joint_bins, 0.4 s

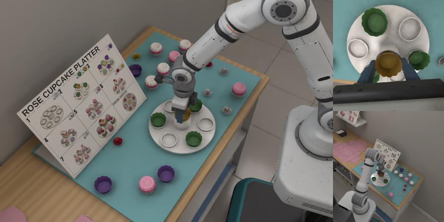R joints -3 31 118 -1 32 3, 522 19 96, 0 -1 -100, 0 -100 1, 56. Torso joints 580. Camera 325 736 1096, 20 -56 -80, -95 -32 -1

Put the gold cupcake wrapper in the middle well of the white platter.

129 129 128 131 128 124 169 128
